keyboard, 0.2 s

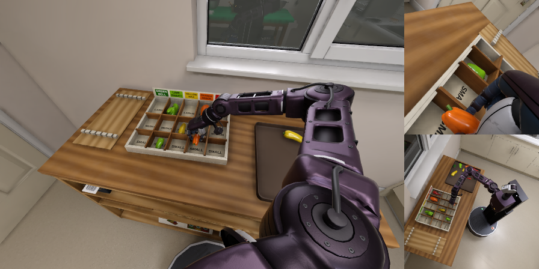R -26 495 411, 0 100 0, -99 0 16, 13, tips 13 21 105, 13 56 106, 6 38 53, -8 36 47, -19 35 43. Base. Head -34 49. Camera 583, 0 75 66, 100 0 0

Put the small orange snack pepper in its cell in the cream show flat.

> a1 f4 w1 x13
